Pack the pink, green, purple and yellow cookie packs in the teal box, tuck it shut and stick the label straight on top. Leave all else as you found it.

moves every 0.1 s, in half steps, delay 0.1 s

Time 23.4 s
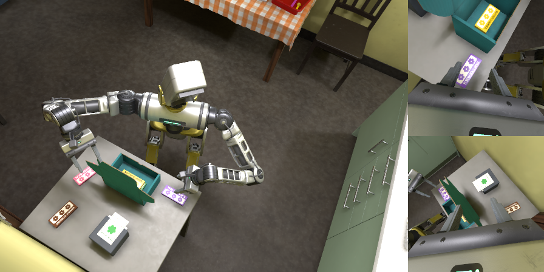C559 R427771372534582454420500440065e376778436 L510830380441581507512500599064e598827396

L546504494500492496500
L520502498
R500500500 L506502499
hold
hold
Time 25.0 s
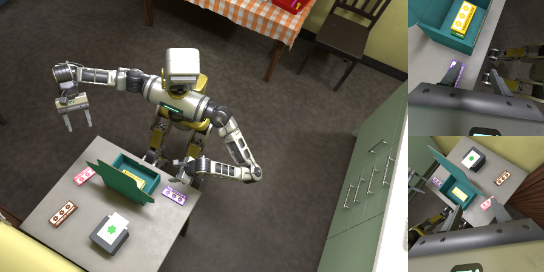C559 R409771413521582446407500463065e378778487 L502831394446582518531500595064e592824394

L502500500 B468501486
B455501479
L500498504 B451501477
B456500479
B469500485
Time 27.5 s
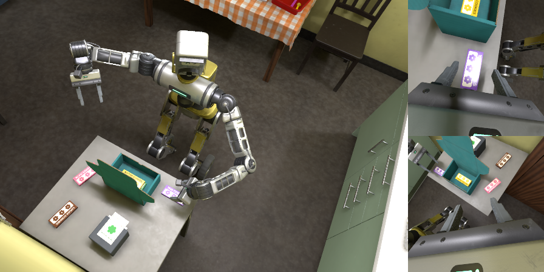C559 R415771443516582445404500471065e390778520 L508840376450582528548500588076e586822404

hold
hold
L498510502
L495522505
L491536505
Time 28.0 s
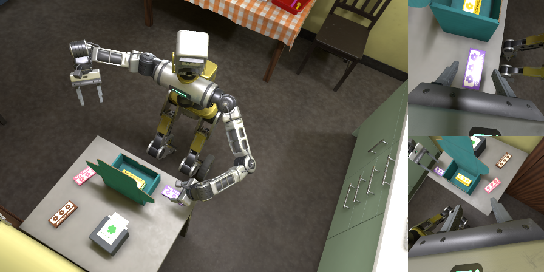C559 R415771443516582445404500471065e390778520 L507842375450582528548500588076e585822404

L489544505
L491548505
L491542505
L494530503
L496520502
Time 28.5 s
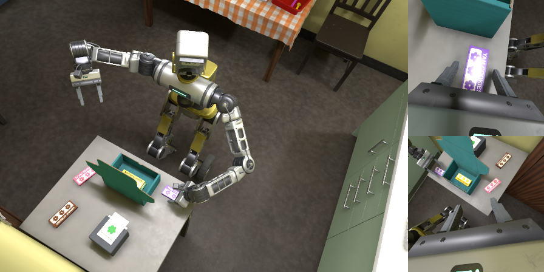C559 R415771443516582445404500471065e390778520 L505853377450582528548500588076e585827407

L498510502
L498504500
hold
hold
L500500500500500500471
hold
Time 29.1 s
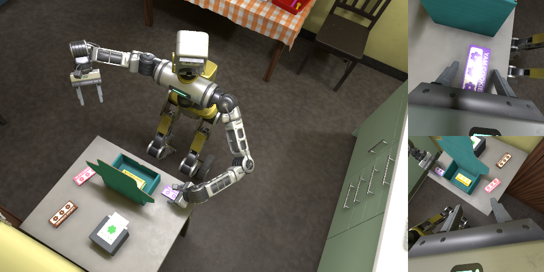C559 R415771443516582445404500471065e390778520 L504855377450582528548500588076e585828407

hold
hold
hold
L500500500500500500497
L500500500500500500496
L500500500500500500509
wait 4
R499510492500506500512 L500486500
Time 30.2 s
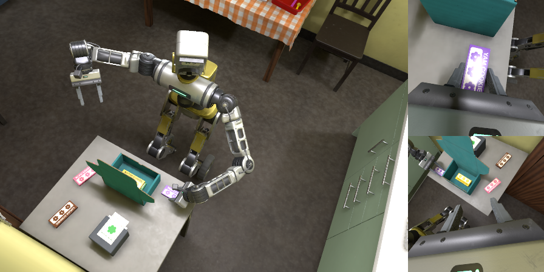C559 R415771443516582445404500471065e390778520 L504855377450582527548500588048e585828407

R496524480500512500500 L500466502
R490546465500520500500 L498438502
R486566451502530500500 L494414503500498502500
R485578443502536502500 L480402504500498504500e475476479
R485580441500536502500 L465406510500500504500
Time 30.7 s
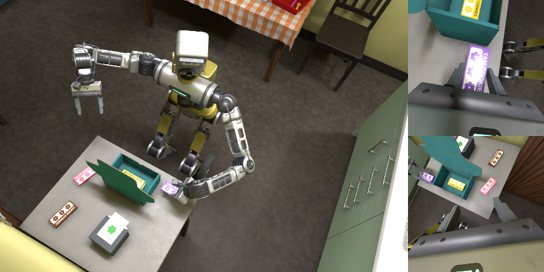C559 R413783434506583444401500489077e389781519 L503840377449582527547501588048e584824404

R485582443498536500500 L440430519
R483584446498536500500 L417458526
R483586446498538500500 L403482532
R483588446498538500500 L401494534500500500500
R484590450498536500500 L401500534
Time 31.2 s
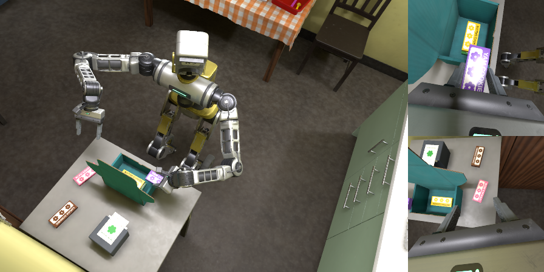C559 R408805419486582445403499523077e389787512 L484827384448581527548501588048e569819399

R484590452498536502500 L401504534500498498500
R484590452496538502500e510524452 L403504532
R484590454496538502500e514528450 L409504529500498498500
R483586456496536502500 L432504520
R485580458494532503500 L457504513
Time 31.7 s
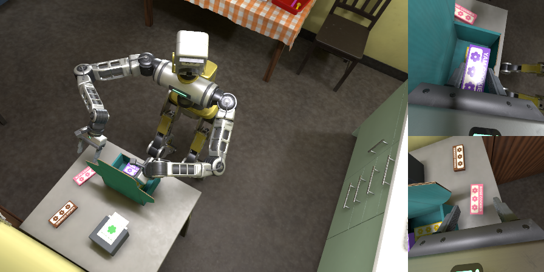C559 R404829406467581451416499554077e392794499 L458828392450582527547500588048e548817399

R488556465494524501500 L480502504
R491532477496516500500
R495514491
hold
hold
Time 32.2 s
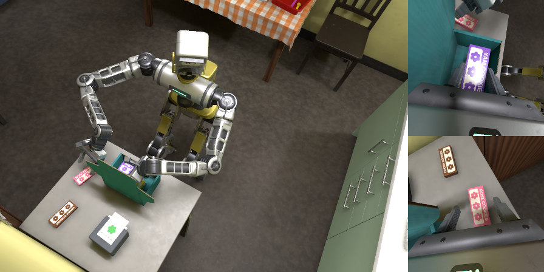C559 R402840400459579454426500567077e396801491 L455828393449582527547500588048e543816399

hold
hold
R498510498 L500514500
R496522497500502500500 L500530498
R493538493 L500548496
R491544491 L497560494e506532513
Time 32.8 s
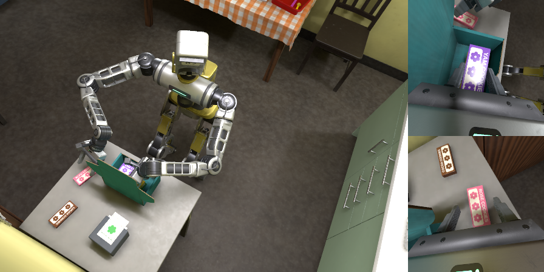C559 R401843399458579455427500568077e396802491 L455832393449582527547500588048e544817400

R491546491 L497562494
R493542491 L498556496
R495530495 L500540496
R498520496 L498526496
R498510498 L498512498
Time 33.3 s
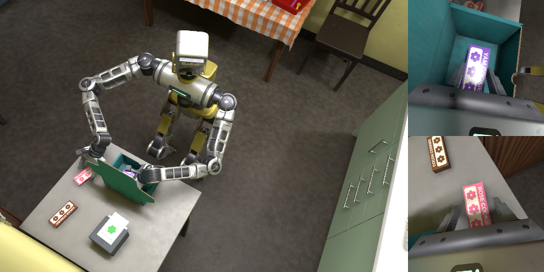C559 R399854397458579455427500568077e397806490 L454846392449582527547500588048e545824403

L500504500
R500500500 L500500500
hold
R500500500502500500470 L500500500500500500516
hold
R500500500500500500500
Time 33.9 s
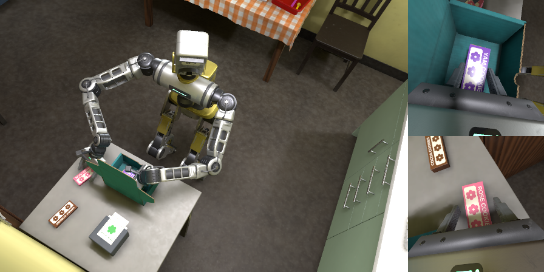C559 R399855397458579455427500568071e397807489 L454847392449582527547500588063e545824403

hold
hold
hold
R500484500 L500486500
R500470500500498500500 L502466500
R502458500498488500500 L508436503497502494500
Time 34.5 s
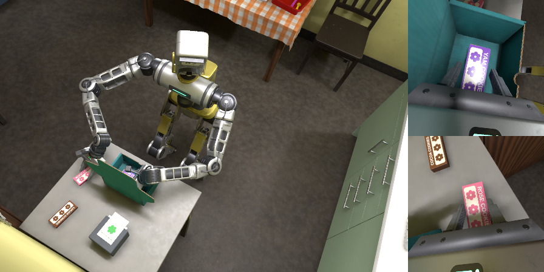C559 R399854397458579455427500568048e397807489 L454846392449582527547500588064e545824403

R504458502498476502500 L521418508494506487500
R509458509500468502500 L544414513497512478500
R512460517502464502500 L568420514503518475500
R517460524502462500500 L580424498508518479500e525428473
R520460532502462500500e482474551 L578426480508514485500e541414471
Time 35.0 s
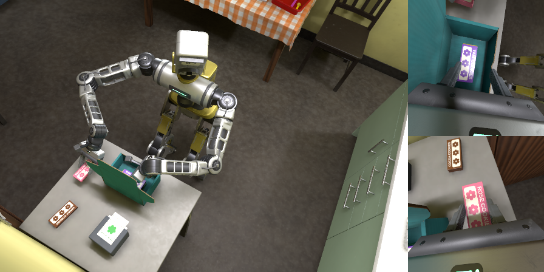C559 R401843399468579447413499550048e394802496 L463826394463588529553495584064e544811398

R525462537502462500500e484474550 L571428457507510491500e546412478
R529464539502462500500 L563432442505506495469e537412485
R535468536504462500500e495490527 L554440427504502500500e532418494
R540468531504462500500e494486531 L548448418502498504500e524430501
R545474525502462498500 L541460408499492510500e514450502
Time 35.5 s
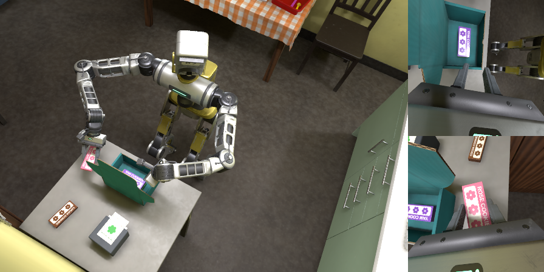C559 R408833408488580441401498517048e390796508 L481808382472589536559486579033e554789393

R546476515502464498500 L533474403498488514500
R549482504502464498500 L517496407496484519500
R552486496502462498500 L504512417495482523500
R553490487500462500500 L497518440494484519500
R554492481500462500500 L494514466495488513500
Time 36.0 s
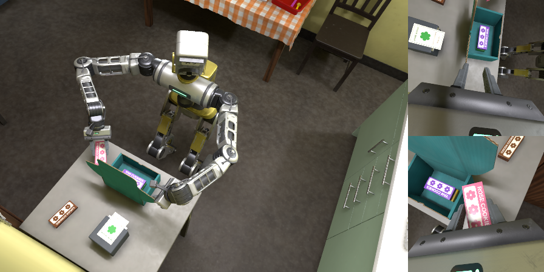C559 R421827411510581442402499482048e390794510 L488803358455584531551495586033e555782393

R553496475500462498500 L494508487
R555498471500462498500
R555502469500464498500
R554502467500464498500
R554504465498462498500
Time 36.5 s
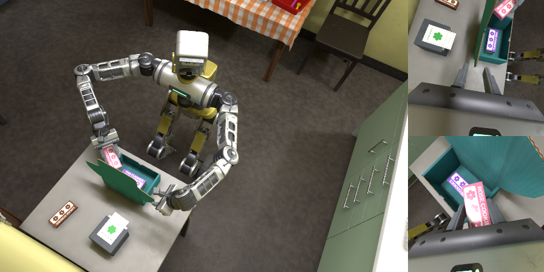C559 R435826405530581449414500450048e392796498 L487805353449582527547500588033e556784393

R554504465498462498500
R555504469498462498500
R555504469498464498500
R551506472498464498500
R547504476498466500500
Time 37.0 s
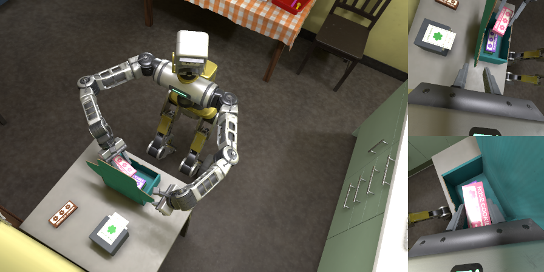C559 R450827396547579461436500423048e399798483 L487805353449582527547500588033e556784393

R536502483498476500500
R523500489498486500500
R510500497500492500500
hold
hold
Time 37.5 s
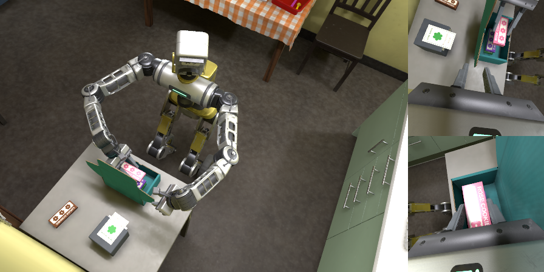C559 R458828392554579471453500412048e405799474 L487805353449582527547500588033e556784393

R500500500
R500504500
R498518498
R498538496
R497556492
R497564492
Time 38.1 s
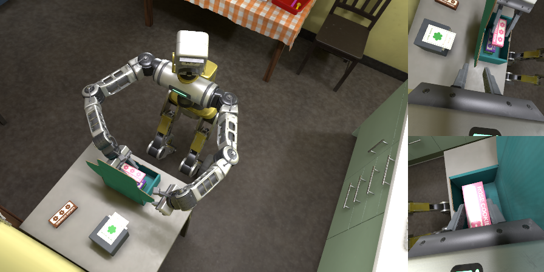C559 R458832391554579471453500412048e405801474 L487805353449582527547500588033e556784393

R497552494
R498534496
R500516498
R500508500500500500516
hold
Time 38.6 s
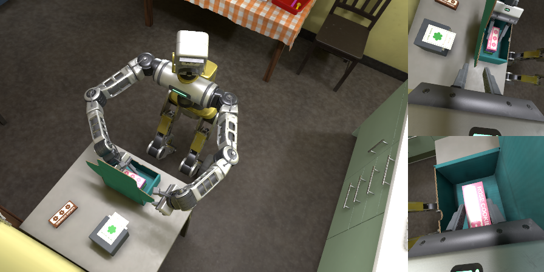C559 R457843390554579471453500412048e406806474 L487805353449582527547500588033e556784393

hold
hold
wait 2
R500486500
R498468500
R497442504498500504500e492462499
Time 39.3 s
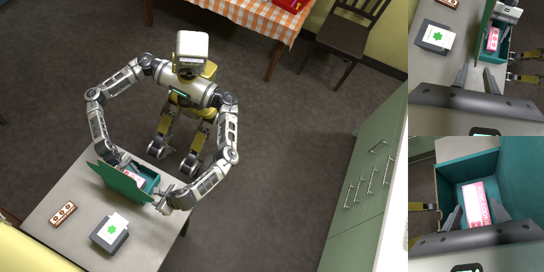C559 R457843390554579471453500412064e406806475 L487805353449582527547500588033e556784393

R489424511497502510500
R473420525497500512500
R454428538501498512500
R441434542505498507500
R432438539506496503500
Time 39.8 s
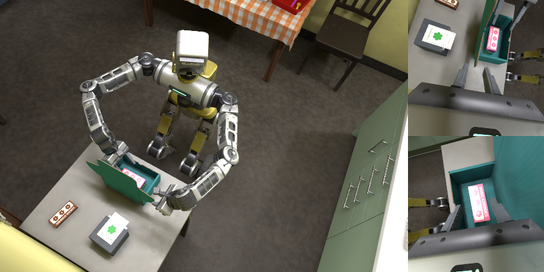C559 R451824395548583470453495412064e402795478 L487805353449582527547500588033e556783393

R427440531510494499500
R426438521512494497470
R427438511513494494500
R428440503513494492500
R426448491509496493500
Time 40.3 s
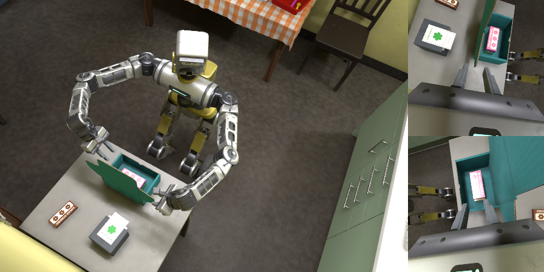C559 R432808402550584480457503410034e400786481 L487805353449582527547500588033e556783393

R423462483505498495500
R421488477498502498500
R422518473490508501500
R439530477486512504500
R462526485488510503500
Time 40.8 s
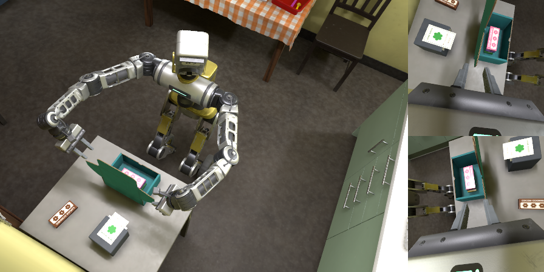C559 R412801398553582481458506410034e407779473 L487805353449582527547500588033e556783393

R481514492492506503500
hold
hold
hold
R509514495 L491514505
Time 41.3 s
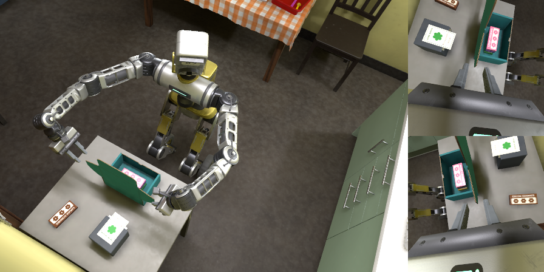C559 R407804396551582473453500412034e405781474 L487805353449582527547500588033e556783393

R519530490 L479530511
R528546484 L472546516
R532552482 L470550518
R527544487 L475542513
R517526492 L483526508
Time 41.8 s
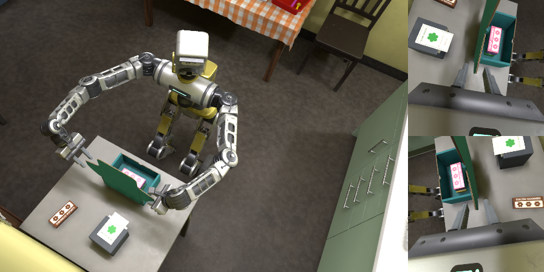C559 R412813393551582473453500412034e404786475 L482813357449582527547500588033e556789393

R508512497 L493514505
L496504502
R500502498
R500500498500500500472 L500500500500500500473
R500500500
